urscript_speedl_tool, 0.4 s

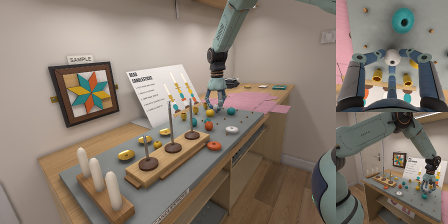R 229 258 813, 0 100 -1, -85 0 -52, 35, tips 0 -25 147, 23 14 146, -22 13 146. Base. Camera 1109, -3 31 95, 100 9 0

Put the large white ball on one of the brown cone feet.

speedl(in_tool([0.000, 0.001, -0.048, 0.00, 0.00, 0.00]), a=5)
rq_move(218)
set_thumb([0.000, 0.000, 0.000])
set_index([0.000, 0.000, 0.000])
set_middle([0.000, 0.000, 0.000])
set_base([0.000, 0.000, 0.000])
